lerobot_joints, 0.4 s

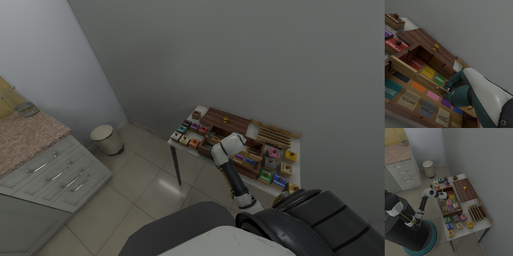R joints -7 13 119 -23 -87 50, 370 -377 104, 4 -12 -99, 63 -77 12, 0, tips 15 40 124, 25 54 125, 5 55 125, -10 40 61, -19 35 58. Torso joints 447. Base. Camera 65 -32 699, 64 -23 -74, -35 -94 0
{"j1.pos": -6.7, "j2.pos": 13.3, "j3.pos": 119.4, "j4.pos": -23.0, "j5.pos": -87.2, "j6.pos": 50.4, "grip.pos": 0, "thumb_x.pos": 14.8, "thumb_y.pos": 40.4, "thumb_z.pos": 124.4, "index_x.pos": 25.1, "index_y.pos": 54.3, "index_z.pos": 124.7, "middle_x.pos": 5.4, "middle_y.pos": 54.9, "middle_z.pos": 125.1, "ring_x.pos": -9.5, "ring_y.pos": 40.0, "ring_z.pos": 61.4, "little_x.pos": -19.1, "little_y.pos": 35.1, "little_z.pos": 58.3, "t1.pos": 446.9, "forward.pos": 0.0, "left.pos": 0.0, "turn_left.pos": 0.0}

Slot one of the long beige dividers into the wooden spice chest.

{"j1.pos": -7.3, "j2.pos": 12.6, "j3.pos": 117.9, "j4.pos": -23.8, "j5.pos": -85.4, "j6.pos": 51.2, "grip.pos": 0, "thumb_x.pos": 19.9, "thumb_y.pos": 75.4, "thumb_z.pos": 105.8, "index_x.pos": 20.7, "index_y.pos": 40.2, "index_z.pos": 118.3, "middle_x.pos": 5.0, "middle_y.pos": 39.3, "middle_z.pos": 116.7, "ring_x.pos": -9.7, "ring_y.pos": 40.2, "ring_z.pos": 61.7, "little_x.pos": -18.4, "little_y.pos": 35.2, "little_z.pos": 58.4, "t1.pos": 446.9, "forward.pos": 0.0, "left.pos": -0.1, "turn_left.pos": 0.0}
